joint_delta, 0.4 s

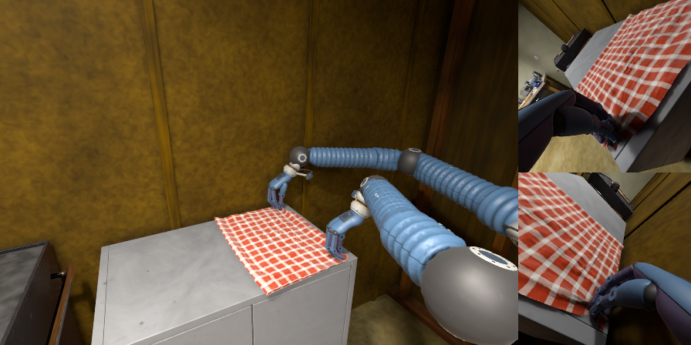R joints -35 96 47 89 103 -58 -15, 687 -737 917, -2 0 -100, 96 27 -2, 0, tips 14 29 144, 23 43 143, 5 45 143, -11 42 138. L joints 114 -16 -94 90 73 -98 116, 529 -402 917, -2 0 -100, -98 -21 2, 0, tips 14 -30 144, 23 -44 143, 6 -44 142, -11 -42 137. Torso joints 234. Camera 796 334 1455, -2 -94 -33, -100 2 -1

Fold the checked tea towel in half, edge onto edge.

R509510532502482468518500t501516499i498493496m500494497r500501500 L525512525497516487480500t502485499i498507497m499504498r500500500
